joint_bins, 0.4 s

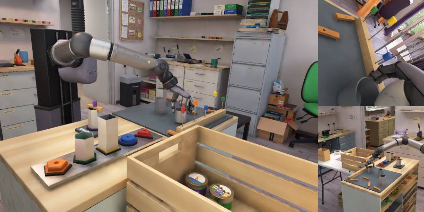R joints 109 38 58 77 -86 -39 25, 644 -143 62, 0 0 -100, 96 28 0, 44, tips 13 10 105, 20 67 105, 5 68 105, -8 34 52. Torso joints 737. Base. Camera 810 -1016 340, -28 92 -28, 95 30 5

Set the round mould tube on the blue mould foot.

171 180 107 198 85 105 191 93 128 129 127 128 128 128 128 128 128 128 128 126 127 128 128 128
